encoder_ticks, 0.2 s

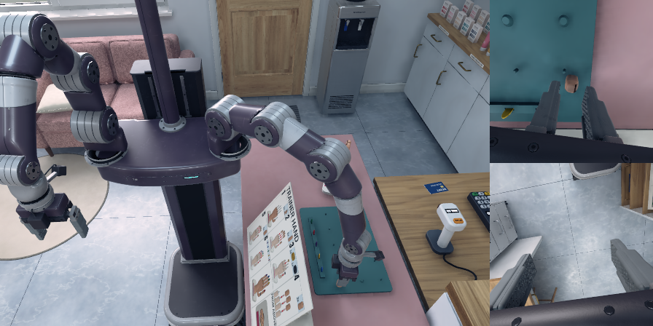R joints 9 -3 26 117 0 40 -9, 343 -230 409, 0 0 -100, 0 100 0, 94. L joints 51 74 18 68 0 21 -152, 333 530 62, -1 -1 -100, 98 -19 0, 30. Torso joints 902. Base. Camera 834 220 1105, -71 1 -70, 4 100 -3
2146,2008,2346,3379,2048,2508,1950,94,2632,2891,2250,2820,2047,2284,319,30,902,0,0,2048

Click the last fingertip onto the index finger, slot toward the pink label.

2146,2008,2346,3379,2048,2508,1950,94,2632,2930,2242,2785,2047,2287,319,30,902,0,0,2048
